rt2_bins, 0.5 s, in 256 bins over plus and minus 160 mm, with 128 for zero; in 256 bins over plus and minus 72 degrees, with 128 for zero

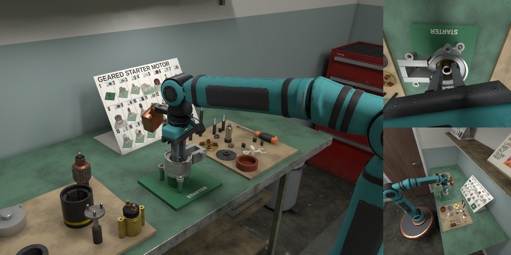R 573 12 101, 0 0 -100, -8 100 0, 21. Base. Camera 8 739 654, 52 -73 -44, -80 -59 4

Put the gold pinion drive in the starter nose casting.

0 128 129 129 128 128 128 171 128 128 128
